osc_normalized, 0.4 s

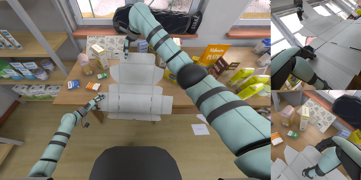R 587 55 1083, -29 25 -92, 96 13 -26, 57, tips 13 5 105, 18 75 105, 3 74 106. L 457 237 788, 55 -47 -69, -58 38 -72, 81, tips 11 12 103, 18 -86 105, 4 -89 105. Base. Head 0 48. Camera 109 0 1397, 60 0 -80, 0 -100 0

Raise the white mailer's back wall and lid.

[-0.187, 0.013, -0.049, -0.038, -0.012, -0.056, -0.38, 0.000, 0.000, 0.000, -0.001, -0.006, -0.001, 0.000, 0.000, 0.000, 0.036, -0.005, -0.026, 0.004, 0.412, 0.001, -0.80, 0.004, -0.012, -0.003, 0.000, 0.000, 0.000, 0.000, 0.000, 0.000, 0.000, 0.000, 0.000, 0.000, 0.000]
